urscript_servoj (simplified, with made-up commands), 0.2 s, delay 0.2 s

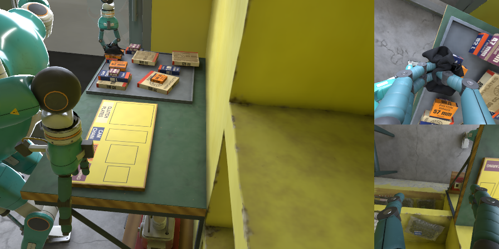R joints 130 127 -90 110 105 -102 -79, 339 -523 165, 0 -1 -100, 0 100 -1, 126, tips 0 -75 146, 12 74 147, -12 74 147. L joints 98 132 -85 122 -74 73 19, 312 506 58, 0 0 -100, 99 15 0, 0, tips 0 5 141, 12 -8 145, -12 -7 145. Torso joints 378. Base. Camera 472 -971 654, 14 81 -57, 99 -11 9
right: servoj([2.2762, 2.2208, -1.5744, 1.9139, 1.8358, -1.7802, -1.3813])
right: rq_move(0)
right: set_thumb([0.000, -0.075, 0.146])
right: set_index([0.012, 0.074, 0.147])
right: set_middle([-0.012, 0.074, 0.147])
left: servoj([1.7052, 2.3087, -1.4838, 2.1275, -1.2901, 1.2704, 0.3326])
left: rq_move(255)
left: set_thumb([0.000, 0.005, 0.141])
left: set_index([0.012, -0.008, 0.145])
left: set_middle([-0.012, -0.007, 0.145])
set_torso([0.378])
set_base([0.000, 0.000, 0.0000])

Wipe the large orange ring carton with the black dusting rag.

right: servoj([2.2760, 2.2183, -1.5744, 1.9133, 1.8358, -1.7804, -1.3796])
left: servoj([1.7290, 2.2630, -1.4503, 2.2272, -1.3147, 1.2854, 0.4915])
left: set_thumb([0.000, -0.013, 0.131])
left: set_index([0.012, 0.011, 0.136])
left: set_middle([-0.012, 0.011, 0.136])
